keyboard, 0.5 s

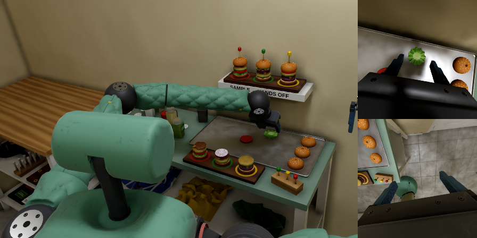R 503 581 825, 0 100 0, 89 0 -45, 110. L 285 763 1184, 31 84 44, 82 0 -58, 68. Camera 817, -6 49 87, 99 12 0

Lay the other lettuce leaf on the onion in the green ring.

R> s1 L> d6 f14 w6
